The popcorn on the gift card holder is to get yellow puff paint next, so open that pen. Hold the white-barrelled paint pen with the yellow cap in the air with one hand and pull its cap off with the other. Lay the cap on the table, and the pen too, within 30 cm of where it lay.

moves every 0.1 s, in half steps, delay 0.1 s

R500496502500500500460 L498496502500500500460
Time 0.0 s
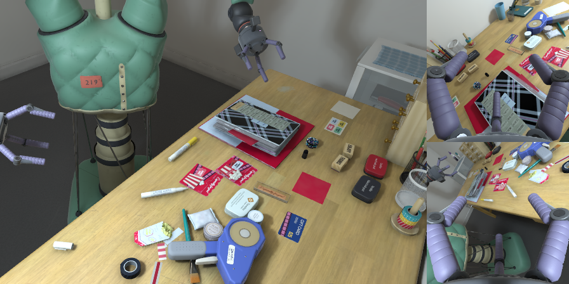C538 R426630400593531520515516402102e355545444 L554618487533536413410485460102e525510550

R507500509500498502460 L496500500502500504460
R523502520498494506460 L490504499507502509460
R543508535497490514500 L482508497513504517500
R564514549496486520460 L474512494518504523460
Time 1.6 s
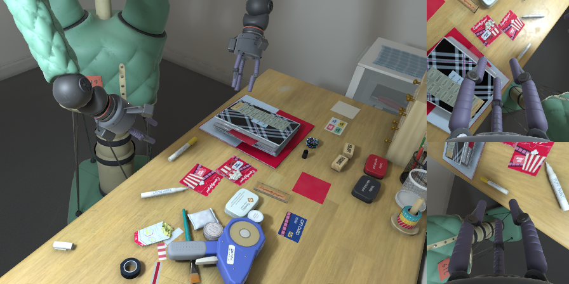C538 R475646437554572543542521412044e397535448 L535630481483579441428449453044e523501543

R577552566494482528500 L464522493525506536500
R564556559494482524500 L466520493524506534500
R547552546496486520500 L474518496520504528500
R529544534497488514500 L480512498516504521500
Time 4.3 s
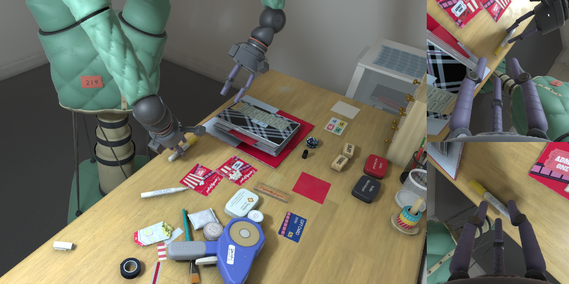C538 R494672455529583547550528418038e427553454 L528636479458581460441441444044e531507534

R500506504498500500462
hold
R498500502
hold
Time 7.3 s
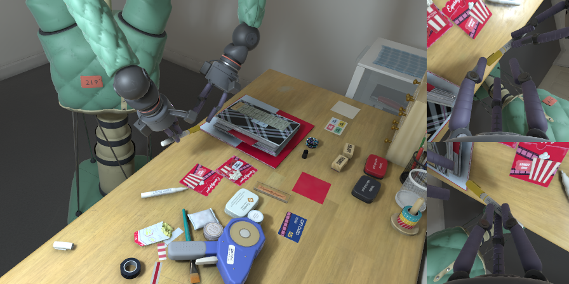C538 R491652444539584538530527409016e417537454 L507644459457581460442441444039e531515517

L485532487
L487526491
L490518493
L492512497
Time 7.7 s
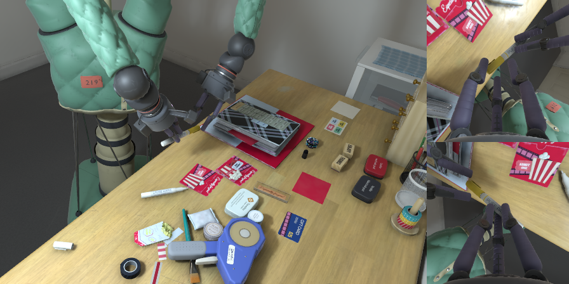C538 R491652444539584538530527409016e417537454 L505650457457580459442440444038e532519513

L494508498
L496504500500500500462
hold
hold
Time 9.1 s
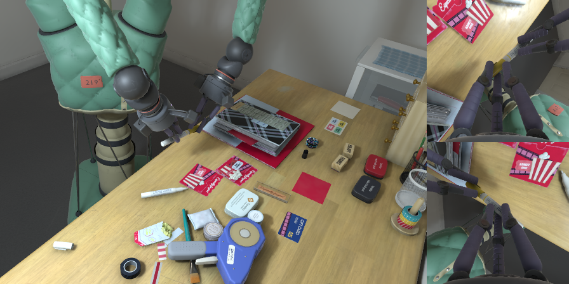C538 R491652444539584538530527409016e417537454 L504652456457580459442440444018e533521512

L524498526
L532498532
R496494500500500500500 L530496532
L528498530
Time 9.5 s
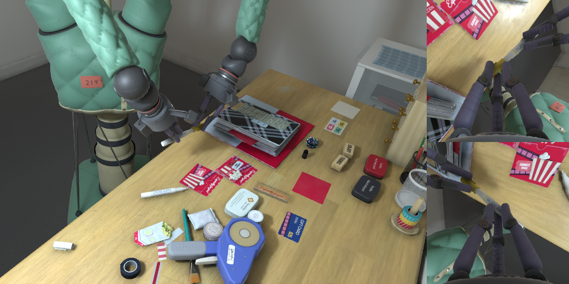C538 R491652444539584538530527409016e417537454 L508652460457580459442440444018e534521515

L528498528
L522498524
L517496519
hold
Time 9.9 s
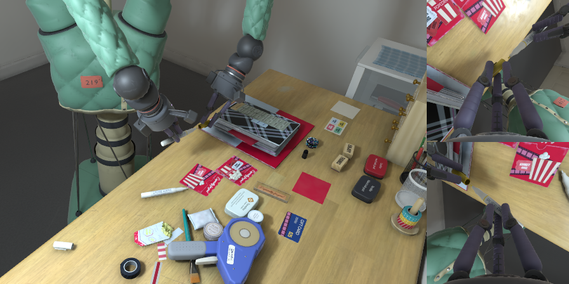C538 R491652444539584538530527409016e417537454 L513652465457580459442440444018e537520519

L502496506
hold
hold
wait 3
R494512500500498500500 L492510503500498500500
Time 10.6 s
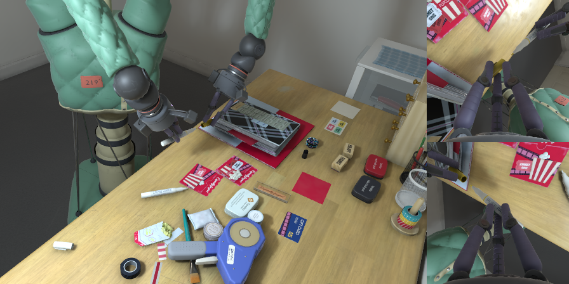C538 R491652444539584538530527409016e417537454 L514652466457580459442440444018e537520519

R490528499500494500500 L483526507500496500500
R486554501500490500500 L473552508500492500500
R484570501500488500500 L469570510500490498500
R486578501500488500500 L471578512500488498500
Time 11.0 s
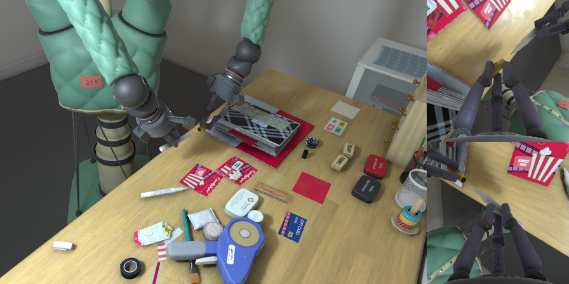C538 R490658444538584540533528410016e417540453 L512658467458580458444440443018e538524518

R490574501498488498500 L479574510500488498500
R492560501498490498500 L487560507
R494546502 L494546504
R496530502 L496532502
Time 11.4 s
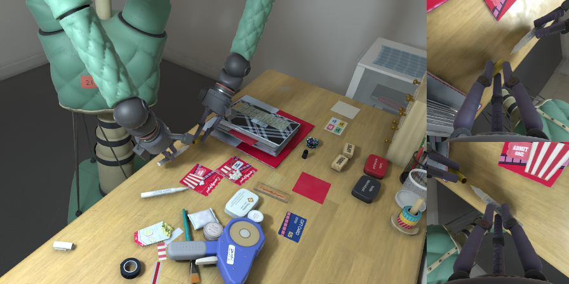C538 R488670444535584542540527412016e419551450 L508671468461580455447440439018e541536515

R498520502 L496520502
L498510502
hold
hold
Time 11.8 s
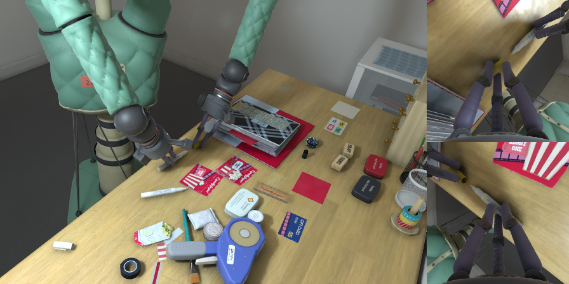C538 R488674444535584542540527412016e420555449 L508675468461580455447441439018e542540514

hold
R498496502500500500518 L498496502500500500516
L498494502
R498494502
R498490500 L498490502
R496478498 L500478502
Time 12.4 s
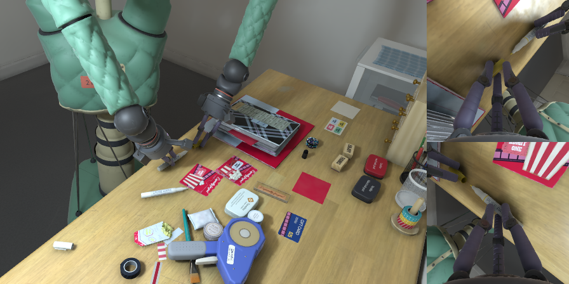C538 R488674444535584542540527412016e420555449 L508674468461580455447441439022e542540514

R494462496500500500520 L502462506500498500510
R489434491 L507436513
R483414487500500500534 L511416519500500500533
R479400480 L518404525
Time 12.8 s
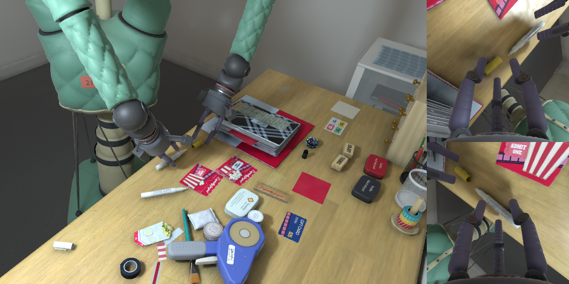C538 R488669443535584542540527412045e419551450 L509669469461580455448441439044e541535516

R478402478 L520406528
R481418481 L518422523
R485440485 L513442519
R491466491 L505466512
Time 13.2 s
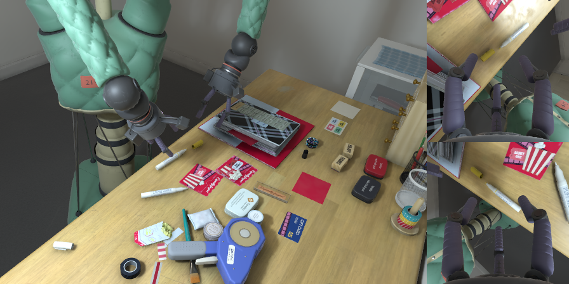C538 R484652439535584542540527412075e413538452 L513653473461581455448441439075e536518525

hold
hold
hold
R498496502
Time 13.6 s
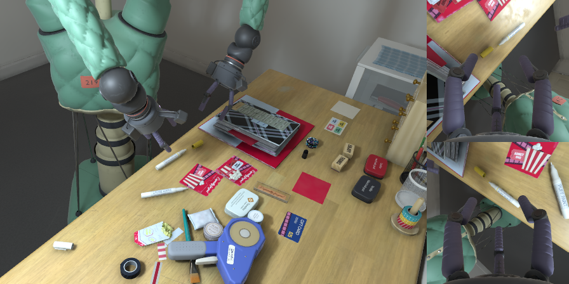C538 R484649438535584542540527412075e412537452 L514650474461580455448441439075e535517526

hold
hold
hold
hold
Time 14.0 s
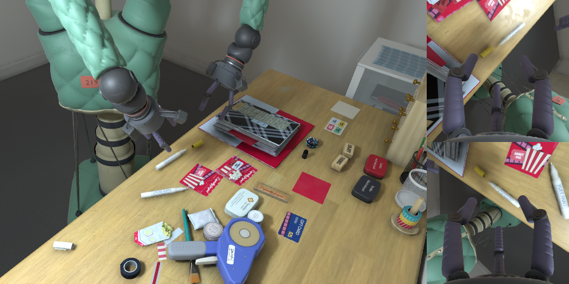C538 R484649438535584542540527412075e412537452 L514650474461580455448441439075e535517526

hold
hold
hold
hold
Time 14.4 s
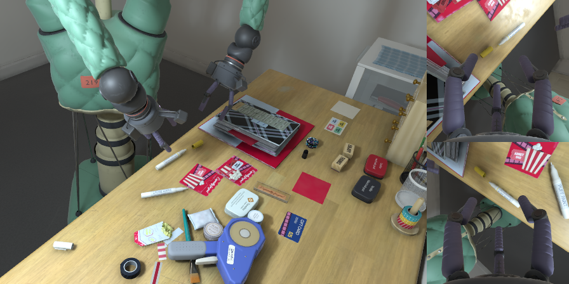C538 R484649438535584542540527412075e412537452 L514650474461580455448441439075e535517526

done
